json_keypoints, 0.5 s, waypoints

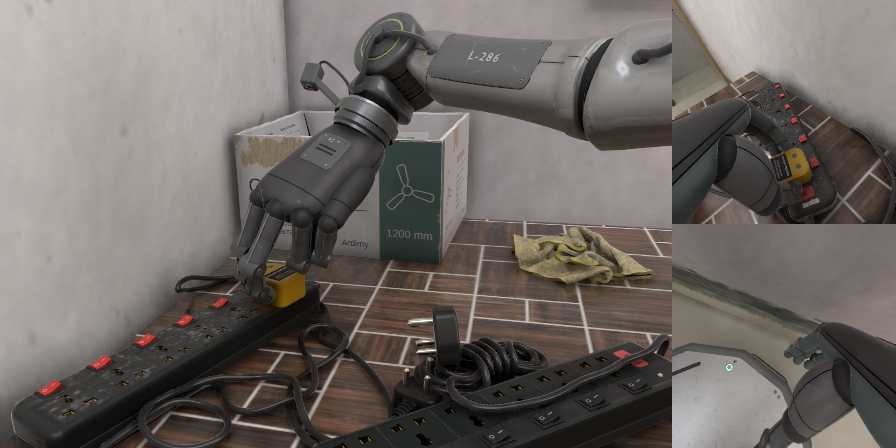R 101 -273 450, -17 61 -78, 58 -57 -57, 114, tips 18 -13 147, 25 124 148, 5 125 149, -15 125 145, -33 123 122. L 652 693 808, 25 13 -96, 43 -90 -1, 36, tips 18 -29 148, 28 -83 149, 7 -83 149, -12 -50 67, -26 -50 60. Camera 108 922 1048, 84 -46 -30, -49 -87 -3
{"right": {"points": [121.8, -345.9, 543.0, 62.2, -234.7, 488.3, 140.5, -311.7, 411.1], "thumb": [17.7, -12.6, 147.0], "index": [25.1, 124.1, 148.4], "middle": [4.7, 124.6, 149.1], "ring": [-14.9, 125.1, 144.7], "little": [-33.4, 122.9, 122.4]}, "left": {"points": [621.6, 676.9, 923.3, 664.3, 667.4, 808.1, 640.0, 717.8, 808.5], "thumb": [17.9, -29.2, 147.8], "index": [28.2, -82.9, 149.1], "middle": [7.5, -83.1, 148.7], "ring": [-12.0, -50.3, 66.7], "little": [-26.1, -49.6, 60.5]}}

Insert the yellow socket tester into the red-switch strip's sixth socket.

{"right": {"points": [121.9, -345.5, 543.3, 62.2, -234.4, 488.5, 140.5, -311.5, 411.3]}, "left": {"points": [617.7, 674.6, 943.6, 662.6, 662.7, 828.9, 636.4, 716.9, 828.9], "thumb": [17.8, -25.7, 148.0], "index": [27.7, -85.9, 149.2], "middle": [6.8, -86.0, 148.6], "ring": [-12.4, -50.2, 66.3], "little": [-25.3, -48.9, 61.0]}}
